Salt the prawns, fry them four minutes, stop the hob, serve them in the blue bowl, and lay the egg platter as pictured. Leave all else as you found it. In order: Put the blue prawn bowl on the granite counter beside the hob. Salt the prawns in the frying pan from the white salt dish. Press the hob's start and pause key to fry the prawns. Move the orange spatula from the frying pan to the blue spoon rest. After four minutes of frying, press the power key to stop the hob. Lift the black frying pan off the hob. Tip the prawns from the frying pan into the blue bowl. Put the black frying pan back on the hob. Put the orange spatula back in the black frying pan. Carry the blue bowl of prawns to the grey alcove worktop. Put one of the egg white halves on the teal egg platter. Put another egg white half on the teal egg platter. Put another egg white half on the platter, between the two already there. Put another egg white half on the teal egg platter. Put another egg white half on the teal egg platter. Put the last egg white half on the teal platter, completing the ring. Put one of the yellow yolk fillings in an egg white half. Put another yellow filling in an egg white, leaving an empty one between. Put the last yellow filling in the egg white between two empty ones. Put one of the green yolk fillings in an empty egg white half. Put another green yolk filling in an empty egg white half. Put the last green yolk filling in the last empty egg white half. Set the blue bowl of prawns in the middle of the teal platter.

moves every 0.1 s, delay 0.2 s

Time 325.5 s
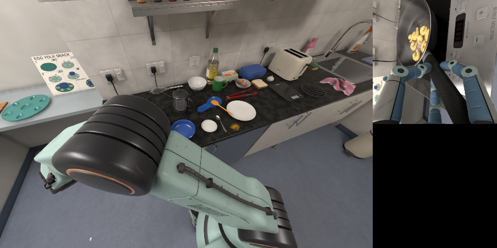C552 R424631323518565574484576437020t500485644i517510646m483510646e480536270 E480552

R500484497499514502500m525482481
R500489498499516502500
R501492498499517503500i474485482
R502492498499518503500m525482481
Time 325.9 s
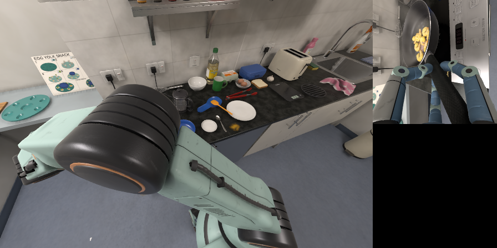C552 R424620322525569567473572436020t500487643i517510646m483512646e483534270 E480552

R502492498499518502500
R502492499499517502500
R502493499499517502500
R503492500499517502500
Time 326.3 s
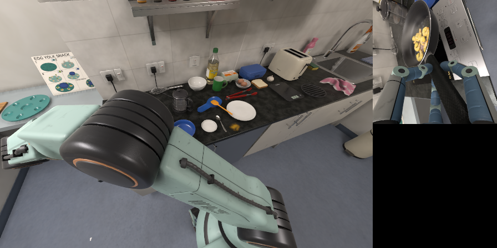C552 R425617321538574555453567443020t500487643i517511646m483512646e480537272 E480552

R506490500498515504500
R509486501497511506500
R516479505496506510500t500510495i474486482
R523474509495502513500
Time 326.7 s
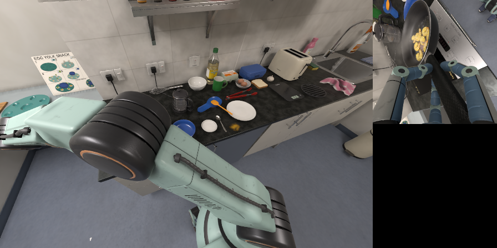C552 R427614320546579540435561454020t500487643i517510646m483512646e479539276 E480552

R527471510494500515500
R528471511494500515500
R529474512494500515500
R530477513494500515500
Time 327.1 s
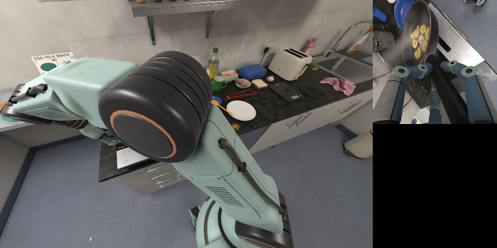C552 R435605323530591530422541453020t500487644i517511646m483512646e495525277 E480552

R531478513494500515500
R532479514494500515500
R531481513495500513500
R527484511496500511500
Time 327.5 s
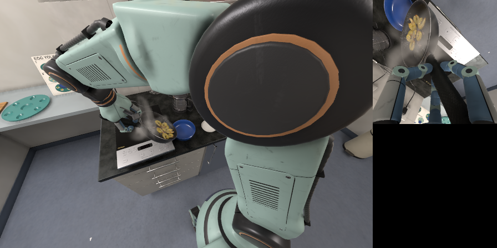C552 R447596329505598520415515450020t500486644i517510646m483511646e518513275 E480552

R515490506498500506500
Ri473487482
hold
hold
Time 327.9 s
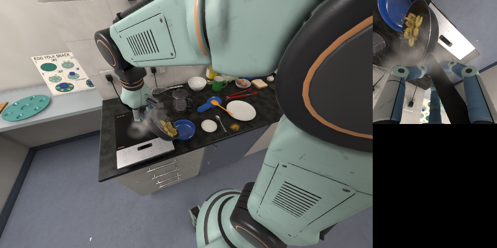C552 R457590333487598513414495450020t500486644i517510646m483511646e531509272 E480552

R501498500
hold
R501498500
R502499500t500510495m526483480
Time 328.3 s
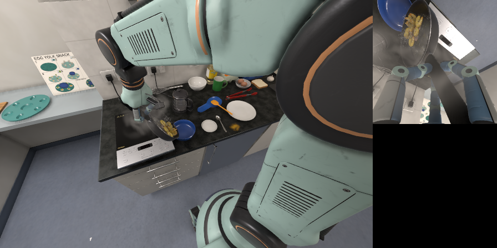C552 R458590333488598513414496450020t500486644i516510646m483511646e531509272 E480552

hold
R501498500
hold
hold
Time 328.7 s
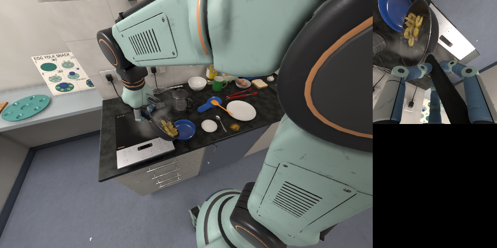C552 R458590333488598513414496450020t500486644i516510646m483510646e531509272 E480552

hold
hold
hold
R510495504499500503500
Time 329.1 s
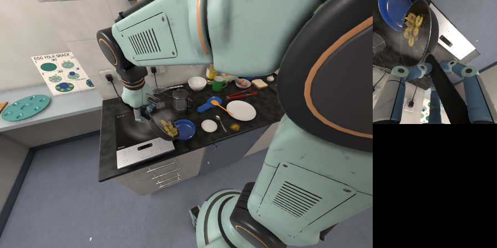C552 R458590333488598513414496450020t500486644i516510646m483510646e531509272 E480552

R521492509498500508500
R527490511497500510500
R526491510496500510500
R525492510496500509500
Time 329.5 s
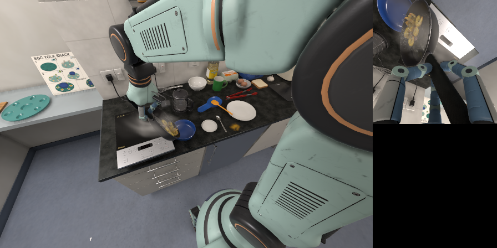C552 R462589335482598510414489450020t500486644i516510646m483510646e535508270 E480552

R524491511497500509500
R525491510497500509500
R524492510497500509500
R522494510497500509500
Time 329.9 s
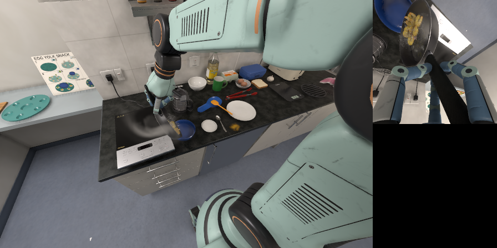C552 R473585339466594504417472451020t500485644i516510646m483510646e541507266 E480552

R522496509497500508500i473488482m527485480
R521497508497500507500
R520498508497500508500
R521498509497500508500
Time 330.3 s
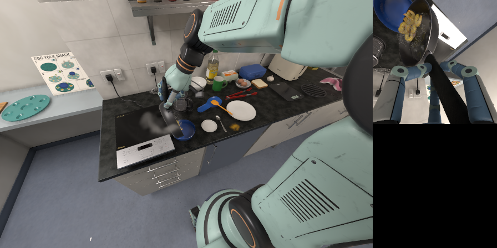C552 R482583343453589498422458453020t500485644i516510645m482509646e542507266 E480552

R521498509497500508500
R520498508497500508500
R520498508497500508500
R521498509497500508500
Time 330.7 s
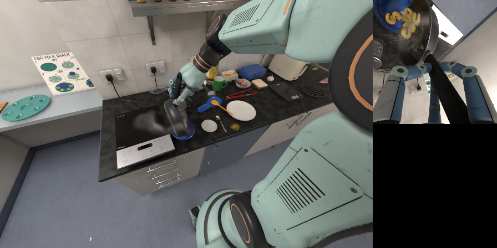C552 R490582347444583494427448456020t500485644i516510645m483509646e542508269 E480552

R521499509497500508500
R522501509497500508500i475487483m528486480
R523502509497500509500
R524504510496500510500
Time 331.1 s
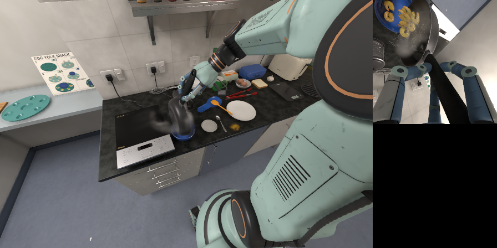C552 R499582351434574490435436459020t500485644i515510645m482509646e543509274 E480552

R525506510495500511500
R524506510496500511500
R524506510496500511500
R524506510495499511500
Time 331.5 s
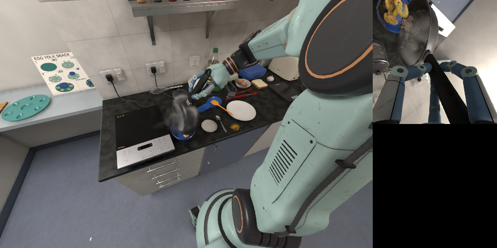C551 R509584355424563486445425463020t500485644i515510645m483509646e547511284 E480552

R524506510496499511500t499511496i475486483
R524506510496500511500
R522505509496500510500
R513503505497500507500
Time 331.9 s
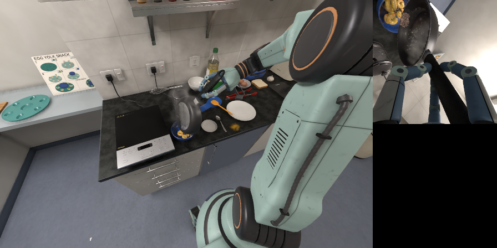C552 R520586359415550482457415468020t500485644i515510645m482509646e552516295 E480552

hold
hold
hold
R500499499500500502500
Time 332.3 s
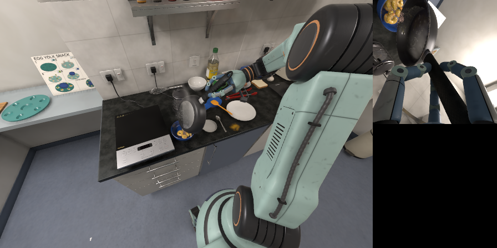C552 R525587362411541480465411472020t500484644i515510645m482509646e557520302 E480552

hold
R501499500499500502500t499511495i476486482m529487479
hold
R500499500500500502500
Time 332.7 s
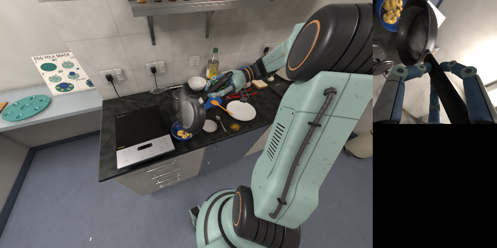C552 R525587361411541480466411471020t500484644i515510645m482509646e557520302 E480552

Rt499511496
R491495496501500498500
R476488490504500491500
R465483484506500487500
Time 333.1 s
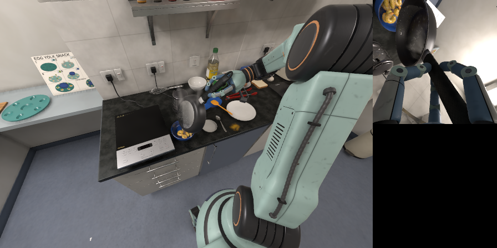C552 R525587362410540480466410472020t500484644i516509645m483510646e557520302 E480552

R461481482507500485500
R461482483507500485500
R461483483507500484500
R460487482507501484500
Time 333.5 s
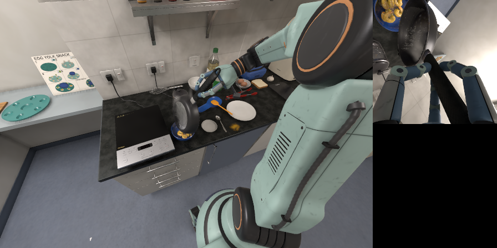C551 R512582356420558484450421465020t500484644i516509645m483509646e548512287 E480552

R459494482508501484500
R459499482508500484500
R459500483507500485500
R459501483507500484500t499511496m528485479
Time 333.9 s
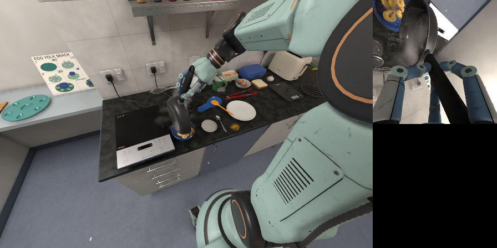C551 R495579349438578492431441458020t500484644i516509645m483510646e543508270 E480552

R458501482508500484500
R458502482508500484500
R459502482507500484500
R460506482507500484500
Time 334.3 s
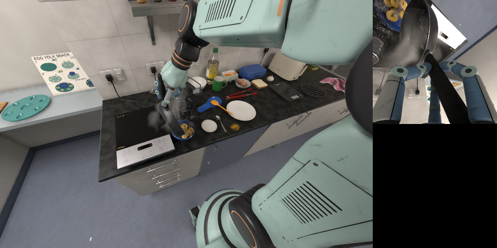C552 R477580341461592501419466452020t500484644i516509645m483510646e542507265 E480552

R460511483508500484500
R461515483508501484500
R463518483507501484500
R463520483507500483500
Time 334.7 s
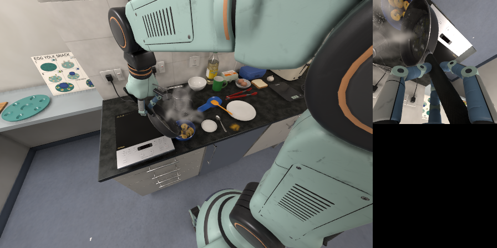C552 R460584334486598512414493449020t500485644i516510645m483510646e534509270 E480552

R463520484508500483500
R463520484508500483500
R463520483508500483500
R466522485508499483500
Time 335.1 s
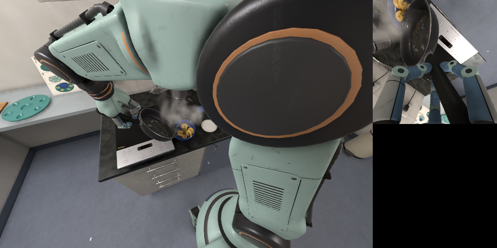C552 R444593327511597522415521451020t500485644i516510645m483510646e514515276 E480552

R471524489508498484500
R481521493508494487500t499509496i475484482
R489516496508488490500
R495513498508485492500
